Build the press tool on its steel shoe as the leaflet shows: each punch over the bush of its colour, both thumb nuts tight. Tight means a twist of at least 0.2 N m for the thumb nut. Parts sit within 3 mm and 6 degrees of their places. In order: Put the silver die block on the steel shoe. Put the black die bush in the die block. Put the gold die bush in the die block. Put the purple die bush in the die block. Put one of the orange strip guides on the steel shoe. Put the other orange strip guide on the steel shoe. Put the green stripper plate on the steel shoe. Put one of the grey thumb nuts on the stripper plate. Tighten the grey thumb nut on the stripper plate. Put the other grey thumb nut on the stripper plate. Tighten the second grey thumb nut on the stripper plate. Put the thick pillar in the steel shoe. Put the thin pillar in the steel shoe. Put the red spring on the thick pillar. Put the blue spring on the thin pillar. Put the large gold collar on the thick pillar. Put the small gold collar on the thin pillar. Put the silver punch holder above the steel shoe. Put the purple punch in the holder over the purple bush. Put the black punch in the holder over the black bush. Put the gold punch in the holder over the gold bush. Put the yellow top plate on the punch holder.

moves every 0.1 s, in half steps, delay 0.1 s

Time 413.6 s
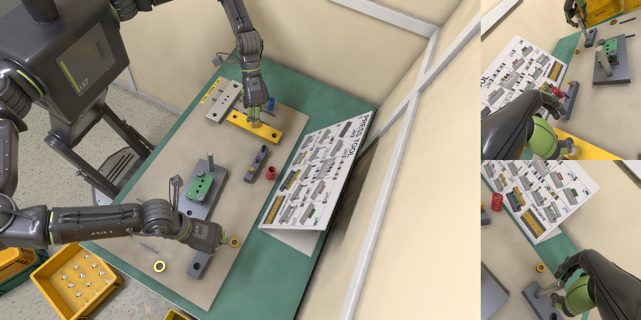C562 R496709301500600500599500489022t515529624i523566625m506565625r490540566l479539560e398642290 L523705407500600500468500595040t515481624i524426625m506425625r490460566l479461559e489644500

Rt500503500i500495500m500495500
Rt500504500i500495500m500495500
R498498501t500504500i500495500m500495500
Rt500502500i500495500m500495500
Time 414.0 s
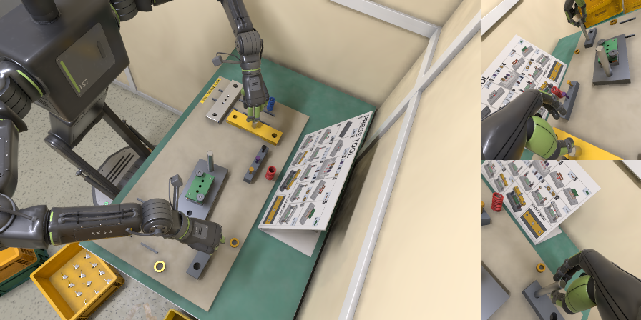C562 R495709301500600500599500489012t515533624i523560625m506559625r490540566l479539560e398642290 L523705407500600500468500595040t515481624i524426625m506425625r490460566l479461559e489644500

Rt500499500i500500499m500497500
Rt500507498i499497499m500499499r500500499l500500499
Rt501513496i499496498m500497498r500500497l500500497
Rl501500497
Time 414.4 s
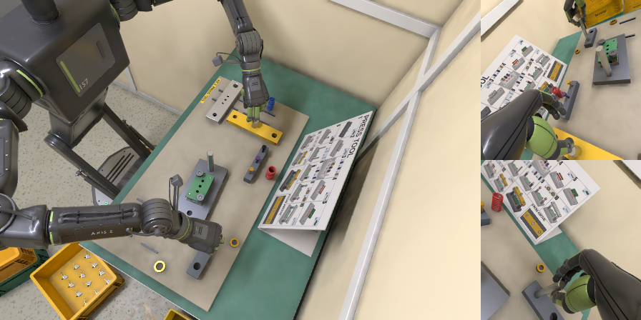C562 R496709301500600500599500489010t515533625i524559625m506557626r490540566l479539560e398642290 L523705407500600500468500595040t515481624i524426625m506425625r490460566l479461559e489644500

Ri499494498m500496498r500500497
Rr500500497l501501498
Rt501509497l500500498
R498496501r500500497l500500498
R498492501l500500498
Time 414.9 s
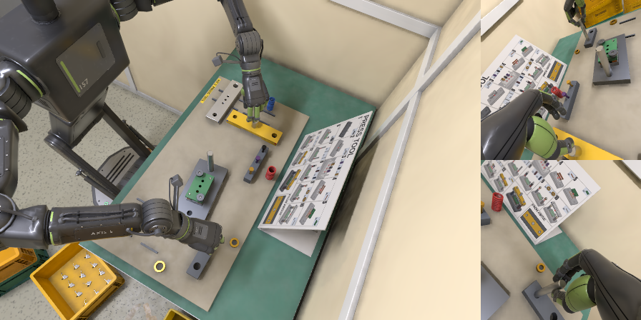C562 R496709301500600500599500489008t515535624i524559625m506557625r490541561l479540555e398642290 L523705407500600500468500595040t515481624i524426625m506425625r490460566l479461559e489644500

R497488499r500501497l500501498
R497482499
R496480502t501512497i499493498m500495498r500501498l500501498
R496478502t501513496m500494497r500501498
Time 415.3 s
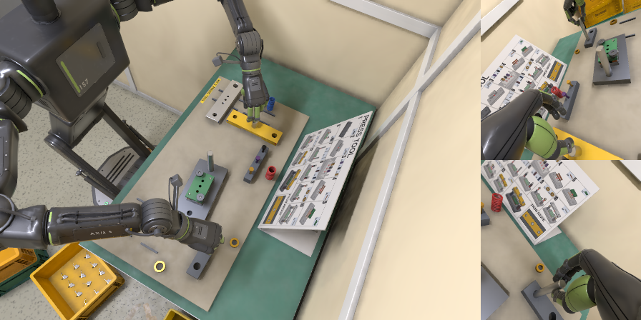C562 R495708301500600500599500489008t515535624i524559625m506557625r490541558l479540553e398641289 L523705407500600500468500595040t515481624i524426625m506425625r490460566l479461559e489644500

R498478501t501514495i499492497l500501499
R500478500i498492497m499494497r500501499l500501499
R500480500r500501499
R498480501t502513496
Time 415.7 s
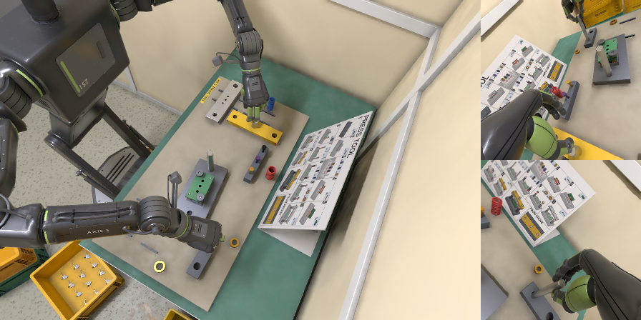C562 R495704301500600500599500489007t515535624i524559625m507556625r490542556l479542551e397640289 L523704407500600500468500595040t515481624i524426625m506425625r490460566l479461559e489644500

R496480502
R496480502e503488501
R498482501
R498484501
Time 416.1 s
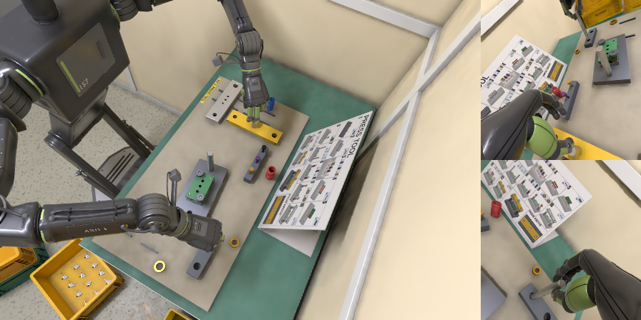C562 R495700301500600500599500489007t515535624i524559625m506556625r490543556l479542551e397638289 L523704407500600500468500595040t515481624i524426625m506425625r490460566l479461559e489644500

R498490501
hold
hold
hold
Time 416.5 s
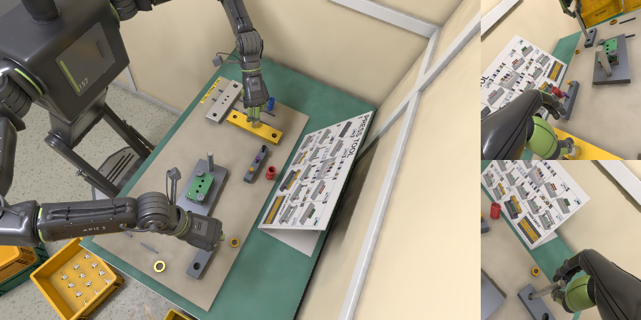C562 R496699301500600500599500489007t515535624i524559625m506556625r490543556l479542551e397637289 L523705407500600500468500595040t515481624i524426625m506425625r490460566l479461559e489644500

R491496509
R485496519
R478494529
R475492535
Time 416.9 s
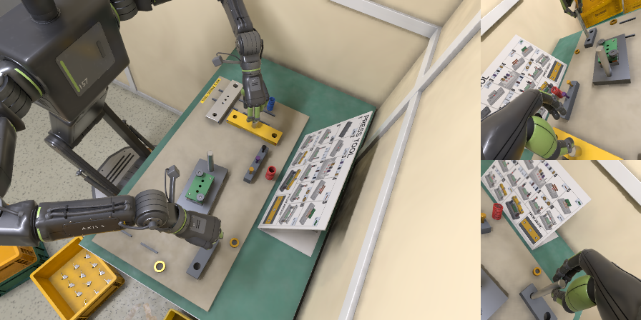C562 R494698302500600500599500489007t515535624i524559625m506556625r490543556l479542551e396637289 L523705407500600500468500595040t515481624i524426625m506425625r490460566l479461559e489644500

R472494538
R470496539
R468498540503500501500i499491497m500496498e490492498
R470498539
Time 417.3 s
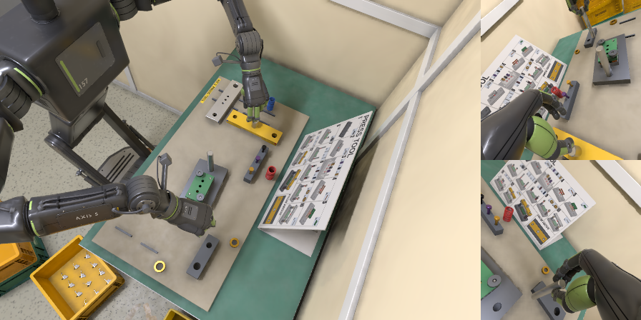C562 R489698310500600500599500489007t515535624i524559625m506556625r490543556l479542551e392636288 L523704407500600500468500595040t515481624i524426625m506425625r490460566l479461559e489644500

R472500538502500499500
R472502538
R472504538502500499500
R475506535
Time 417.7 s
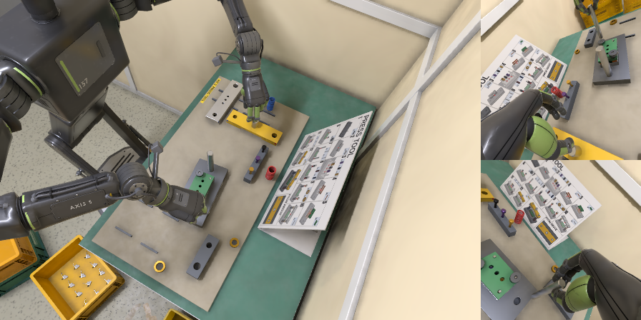C562 R483699319501600501599500489007t515535624i525559625m506556624r490543556l479542551e390636288 L523705407500600500468500595040t515481624i524426625m506425625r490460566l479461559e489644500

R480508528
R486508520
R490504512
R496500504
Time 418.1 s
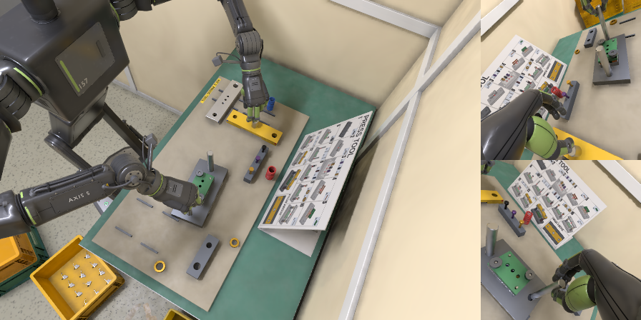C562 R479701325501600502599499489007t515535624i525559625m506556624r490543556l479542551e389637287 L523705407500600500468500595040t515481624i524426625m506425625r490460566l479461559e489644500

hold
hold
hold
R498498501
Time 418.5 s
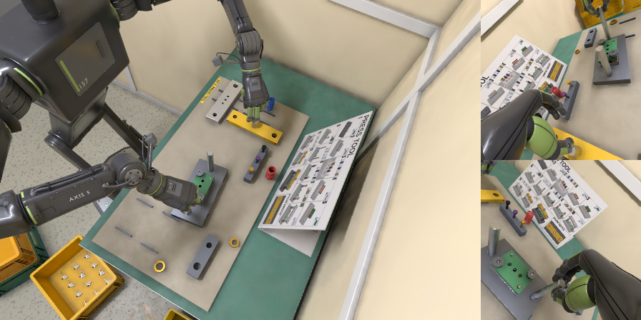C562 R478701325501600502599500489007t515535624i525559625m506556624r490543556l479542551e389637287 L523705407500600500468500595040t515481624i524426625m506425625r490460566l479461559e489644500

hold
R498500501
R498502501
R498504501
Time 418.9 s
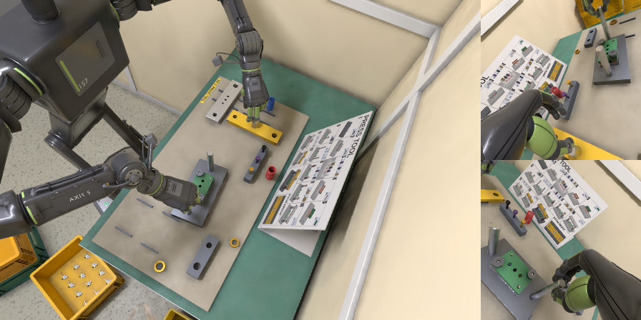C562 R479702325501600502599500489007t515535624i525559625m506556624r490543556l479542551e389638287 L523705407500600500468500595040t515481624i524426625m506425625r490460566l479461559e489644500

R498504501
R498502501
R496502502i497490497m500497499
R496502502
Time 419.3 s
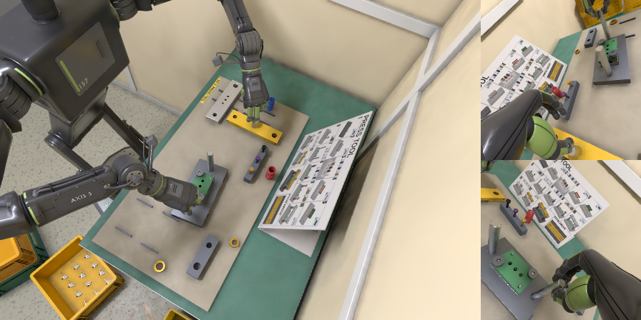C562 R479703325501600502599500489007t515535624i525559625m506556624r490543556l479542551e390638287 L523705407500600500468500595040t515481624i524426625m506425625r490460566l479461559e489644500

R496502502
R498502501
R498504501
hold
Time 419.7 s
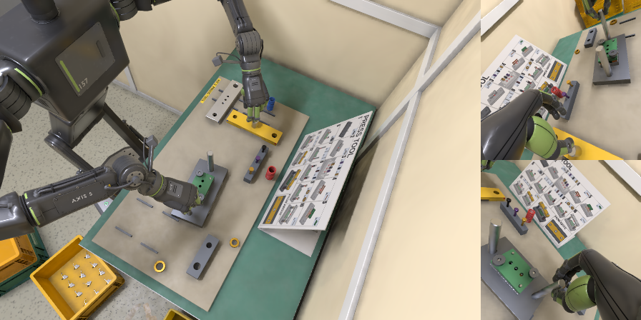C562 R478704325501600502599500489007t515535624i524559626m506556625r490543556l478542551e390639287 L523705407500600500468500595040t515481624i524426625m506425625r490460566l479461559e489644500

R498500501
hold
hold
hold
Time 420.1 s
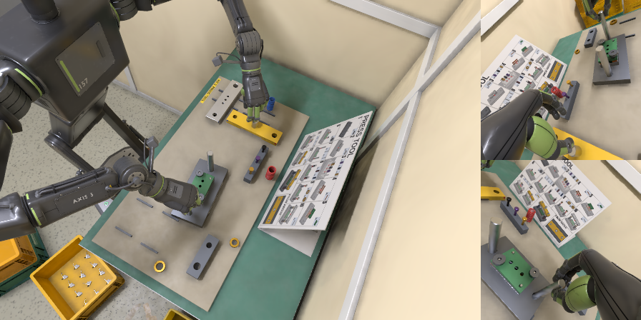C562 R479705326501600502599500489007t515535624i524559626m506556625r490543556l478542551e390639287 L523705407500600500468500595040t515481624i524426625m506425625r490460566l479461559e489644500

R498498501
R498500501
R496502502
R496504502
R497504499
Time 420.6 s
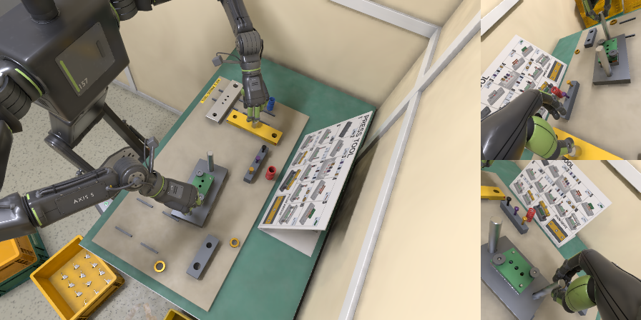C562 R479706326501600502599499489007t515535624i524559626m506556625r490543556l478542551e390640287 L523705407500600500468500595040t515481624i524426625m506425625r490460566l479461559e489644500

R497504499
R498504501
R498504501e505496502
R498502501
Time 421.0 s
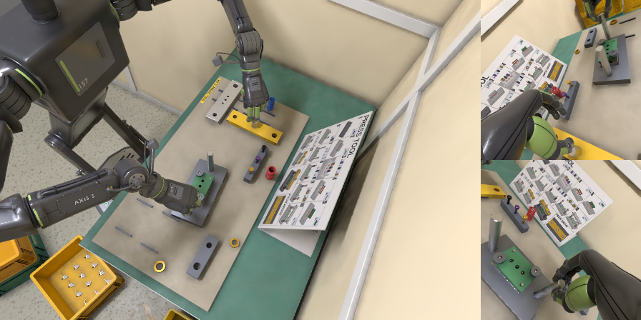C562 R478708325501600502599500489007t515535624i524559626m506556625r490543556l478542551e390640287 L523705407500600500468500595040t515481624i524426625m506425625r490460566l479461559e489644500

R498500501
hold
R498500501
hold
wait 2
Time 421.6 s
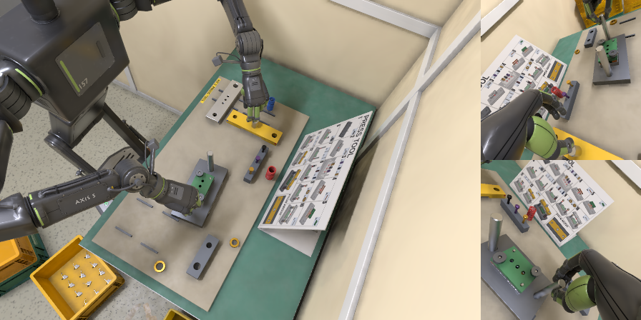C562 R479708326501600502599499489007t515535624i524559626m506556625r490543556l478542551e391640287 L523705407500600500468500595040t515481624i524426625m506425625r490460566l479461559e489644500

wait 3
R498498501t501507498i499494498m500499500
R498496501t500501500i500499500m500499500
Rt500498500i500502500m500502500
R498496501t500496500i500504500m500504500
Rt500491500i500509500m500511500r500499502l500499501
Rt500490500i499510499m500513500r500499504l500498504
Rt500494500i499506499m500509500l500499503
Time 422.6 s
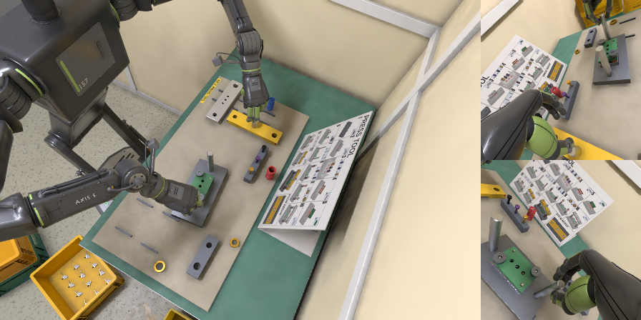C562 R479708326501600502599500489018t515530624i524564626m506561625r490542556l478542551e391640287 L523705407500600500468500595040t515481624i524426625m506425625r490460566l479461559e489644500

Rt500498500i500502500r500499506l500499505
Rr500500504
Rr500501503l500500503
R497494499r500499503l501499503
